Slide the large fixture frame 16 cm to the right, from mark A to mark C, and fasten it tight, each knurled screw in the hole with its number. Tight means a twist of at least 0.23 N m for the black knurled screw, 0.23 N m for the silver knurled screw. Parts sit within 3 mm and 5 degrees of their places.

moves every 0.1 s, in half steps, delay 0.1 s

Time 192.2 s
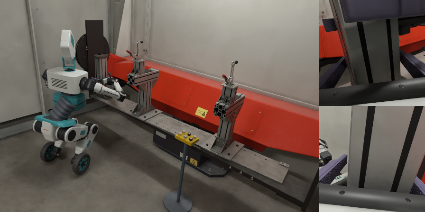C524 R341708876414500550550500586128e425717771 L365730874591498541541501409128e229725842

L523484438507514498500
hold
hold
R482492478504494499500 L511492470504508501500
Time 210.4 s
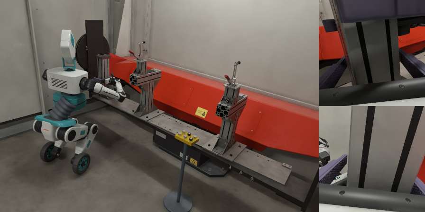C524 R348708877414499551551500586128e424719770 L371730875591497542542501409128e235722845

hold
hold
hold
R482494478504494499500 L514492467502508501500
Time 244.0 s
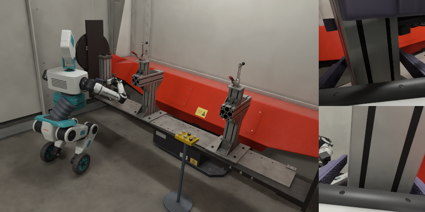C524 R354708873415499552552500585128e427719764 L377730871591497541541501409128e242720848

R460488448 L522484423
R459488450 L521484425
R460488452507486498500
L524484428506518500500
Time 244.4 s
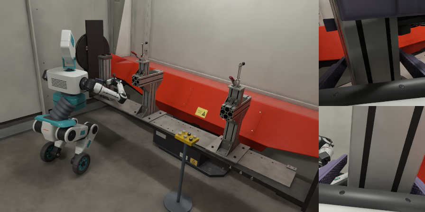C524 R353708871414499552552500586128e427719763 L376730869591497542542501409128e241720848

R464488455
hold
R468488461 L525486439506516500500
R481496480504494499500 L514492467502510501500
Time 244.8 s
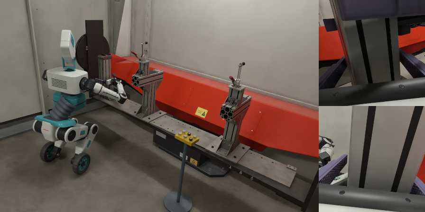C524 R353708870414499551551500586128e428719763 L376730869591497542542501409128e241721848

R496502499500502500500 L502498494500500500500
R503504505501506498500 L495500503500486500500
R510504509501510498500 L486502504502472501500
R512502516500516500500 L477504501502458501500
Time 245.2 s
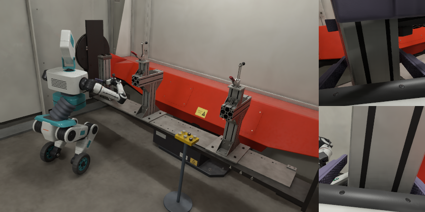C524 R353708871415499553553500585128e427720762 L376730869588497547547500412128e243722847

R511502518500518500500 L476504497500448500500
R514502517500520500500 L477504493497442501500e588552460
R516500515500522500500 L478502489497438501500e606550449
R521502515500522500500 L484502485500440500500
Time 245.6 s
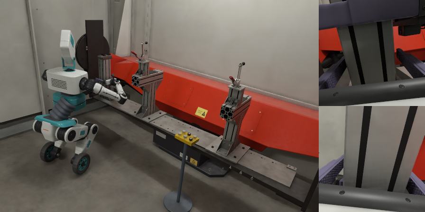C524 R356708875423499564564500577128e429719760 L371731869565498576576500435128e255732841

R519502512500520500500 L486504485500444500500
R515500511498516499500 L490502484498452499500
R512500508498512499500 L497502484498462499500
R509500505 L499502489500478500500
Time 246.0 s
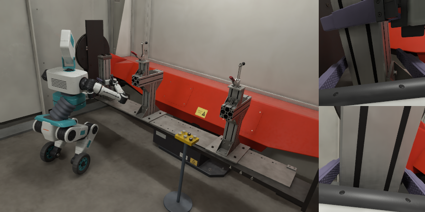C524 R359709878434500575575500566128e431716757 L368732866529498596596500471128e278739828

R504502501500502500500
hold
hold
R512498508502502501500 L511498499500504500500
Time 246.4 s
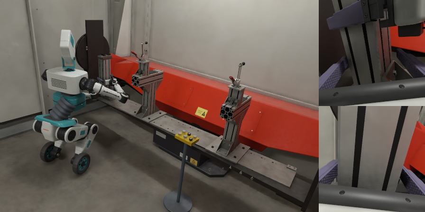C524 R360709878436500577577500564128e432715757 L368732864519498598598500481128e284739824

R523498513502506501500 L520498496500508500500
R534496519503510499500 L525498493500510500500
R543498524503512499500 L531496493498512499500
R548498527 L534496492498514499500
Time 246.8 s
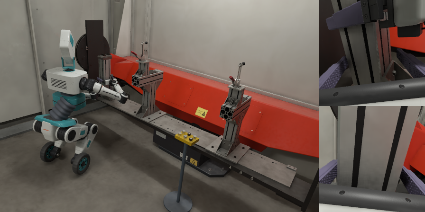C524 R360709878436500577577500564128e431716757 L368732864520498598598500480128e284739824

R556498528502514501500 L541496490501516498500
R560498529502518501500 L543496490
R563498532 L547496491
R563498532 L547496490500518500500
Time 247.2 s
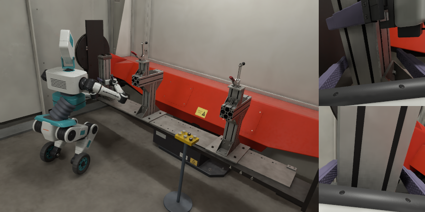C524 R361709878436500577577500564128e431717757 L368732864520499598598500480128e284739824

R565498533 L547496490
R567498535 L549496490
R568498536 L550496493
R568498536 L550496493
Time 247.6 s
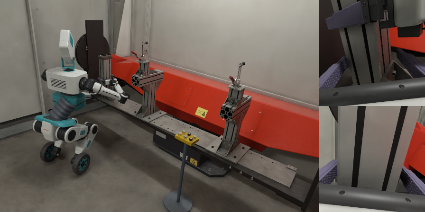C524 R362709879436500577577500564128e431717757 L369732865520499598598500480128e285739824

R570498538502518501500 L552496493501520498500
R570498538 L552496493
R570496538 L552496493
R570496538 L552496493
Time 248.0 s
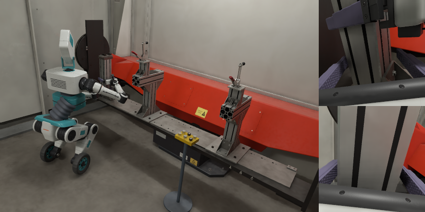C524 R363709880436500577577500564128e431717758 L370732867521499598598500479128e285738824

R572496539 L555496492
R572496539 L555496492
R574496540502520501500 L555496492
R574496540 L555496492500522500500
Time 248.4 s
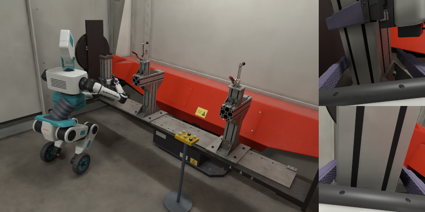C524 R364709882436500577577500564128e430718759 L371732868520498598598500480128e286738824

R574496540 L555496492
R575496540502520501500 L557496492
R575496540 L557496492
R574496540 L555494490
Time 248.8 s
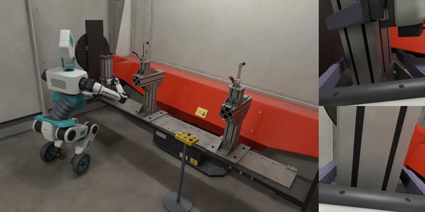C524 R365709883437500577577500563128e430718759 L372732869521499598598500479128e287737825

R575496540 L555494490501522498500
R575496540 L557494491
R575496540502520501500 L557494491
R576496538 L555494490
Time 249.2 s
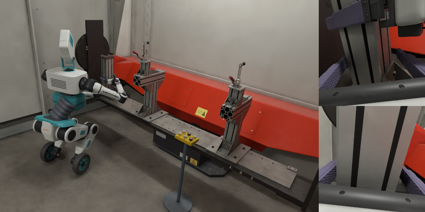C524 R367709884437500578578500563128e429718760 L374732871522498598598500478128e287737825

R576496538 L556494488
R576496538504520501500 L556494488
R576496538 L556494488
R575496540 L556494488500520500500
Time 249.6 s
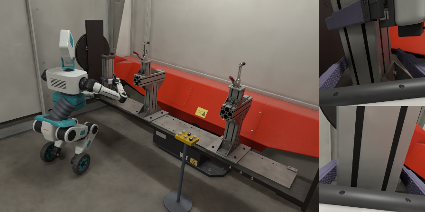C524 R368709886438501578578500562128e429717761 L375732872522499597597500478128e288736825

R575496540 L558494489
R576496538 L556494488501522498500
R578496539 L559494487
R576496538502520501500 L557494486
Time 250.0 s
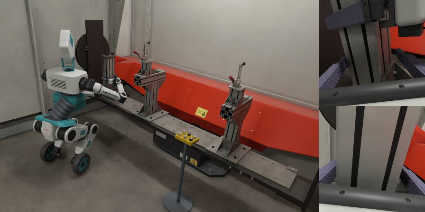C524 R369709887438500578578500562128e429718762 L377732873523499597597500477128e288736826

R578496539 L557494486
R578496539502522501500 L557494486
R576496538 L557494486
R576496538 L557494486
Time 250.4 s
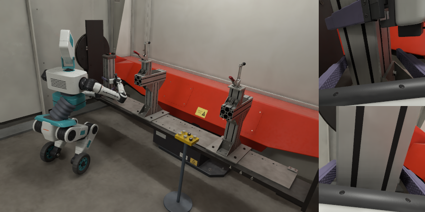C524 R371709888438500578578500562128e428718762 L378732875524499597597500476128e289735826

R577496536 L555494484
R577496536 L555494484
R575496536 L556494482
R575496536 L554494481501520498500
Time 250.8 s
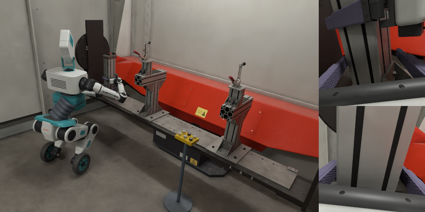C524 R372709889439501579579500561128e428718763 L379732876524498597597500476128e290735826

R573496533 L554494481
R573496533504520501500 L554494481
R573496533 L554494481
R572496533 L553494479
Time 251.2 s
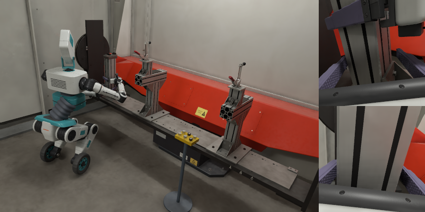C524 R373709891439501579579500561128e428718764 L380732877525498597597500475128e290734826

R572496533 L553494479
R572496533 L553494479501518498500
R572496531 L553494479
R572496531
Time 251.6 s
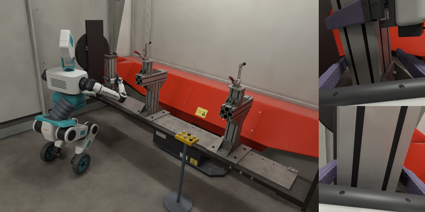C524 R374709891439500579579500561128e428718764 L381732878526498597597500474128e291734826

R572496531 L551494478501518498500
hold
L548494475
R565496526502518501500
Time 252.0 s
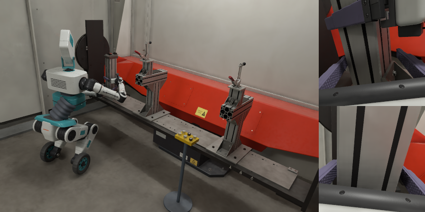C524 R375709892440500580580500560128e427718765 L382732878527498596596500473128e291734827

hold
hold
R533498514502510501500 L526496485500510500500
R507498504500502500500 L508496496500506500500
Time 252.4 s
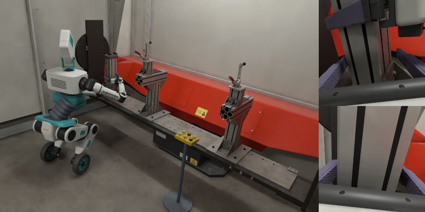C524 R375709892440500580580500560128e427718764 L382732878527498596596500473128e291734827

R496498499500494500500 L505498506500518500500
R493498496500490500500 L507498511500534500500e434496551
R483498493500484500500e496498513 L511498518497548501500
R478498489503480499500e493498517 L515498519497556501500
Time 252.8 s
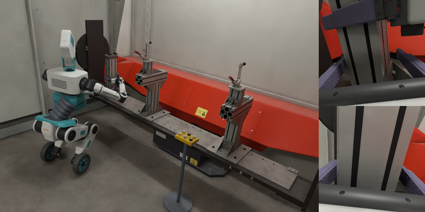C524 R374709891436500577577500564128e427718765 L383732880542499591591500458128e284734832

R479498487503480499500 L519498514499560502500
R481498486500478500500 L522500509499564502500
R484498483500478500500 L524500505497562501500
R487500481500480500500 L525502501497558501500
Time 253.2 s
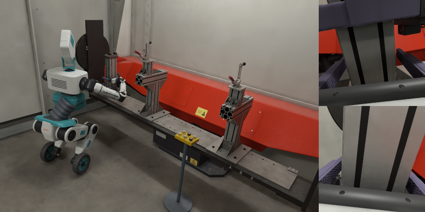C524 R369708889424500565565499576128e425717770 L387731883577501563563500423128e262727845

R493500483500484500500 L525502495499550502500
R493498487500488500500 L519502493499538504500
L510502495499522502500
R499500497500498500500
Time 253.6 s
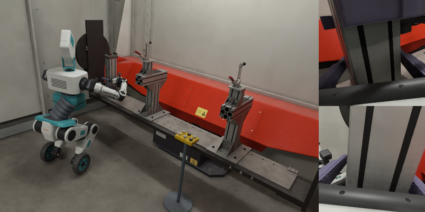C524 R367708885417500556556499583128e424717773 L391732882594503534534500406128e254721849

hold
R500500500
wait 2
R492498493500498500500 L502494486502502501500
R485494487502494501500 L506490475
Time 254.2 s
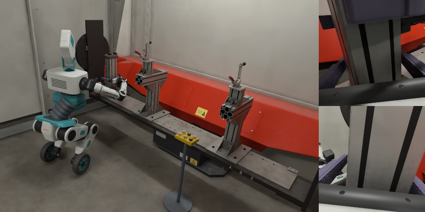C524 R367708885417500556556499583128e424717773 L391732882594503533533500406128e254722848

R481492481502492501500 L511486464504504499500
R475486478504492499500 L515482452506508500500
R470484474506490500500 L517478445507510498500
R467482473 L520476437509510499500
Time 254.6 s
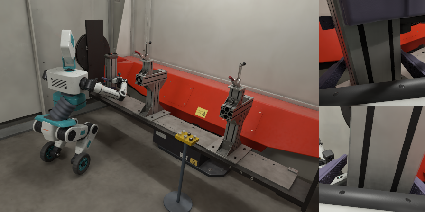C524 R367708885417499555555500583128e424717772 L391732882594503534534500406128e254720850

R465480470507488498500 L521474433509512499500
R462480467 L520474429
R461480465 L518472428
R461480465 L519474426
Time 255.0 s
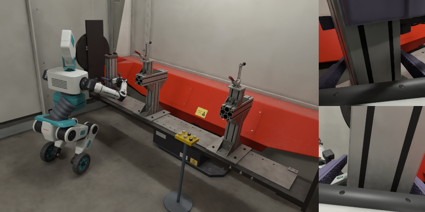C524 R367708885417499555555500583128e424717772 L391732882594503534534500406128e253720850

R461480463 L521474427
R461480463 L521476427
L521476427
R463480463 L521476427
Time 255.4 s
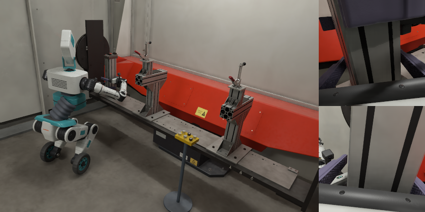C524 R366708884417499555555500583128e425717771 L390731881594503535535500406128e253719850

R463480463 L521476427
R461480463509486499500 L521476425509512499500
R463482463 L521478427
R463482463 L521478425
